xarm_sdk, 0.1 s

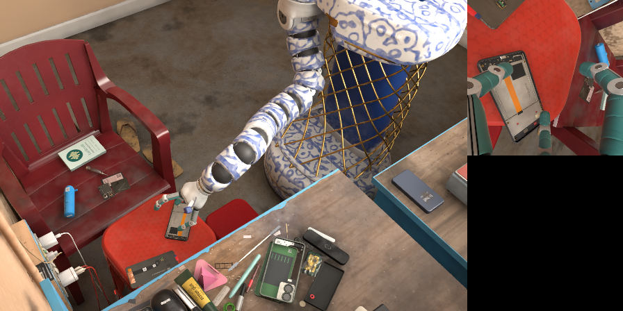R 861 110 524, 62 -28 -73, -3 -94 34, 100, tips 0 -57 147, 51 30 147, -51 29 147. Camera 1216 910 1836, -38 -52 -77, -82 58 2
arm.set_servo_cartesian([860.9, 110.0, 524.2, 155.2, -36.4, 13.4])
arm.set_gripper_position(596)
arm.move_thumb(0.0, -56.5, 147.1)
arm.move_index(50.6, 29.6, 146.9)
arm.move_middle(-50.6, 28.9, 146.7)

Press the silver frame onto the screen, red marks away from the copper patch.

arm.set_servo_cartesian([862.2, 112.8, 522.4, 154.8, -37.0, 21.7])
arm.set_gripper_position(583)
arm.move_thumb(0.0, -59.5, 147.1)
arm.move_index(48.6, 27.6, 146.9)
arm.move_middle(-48.6, 27.9, 146.7)
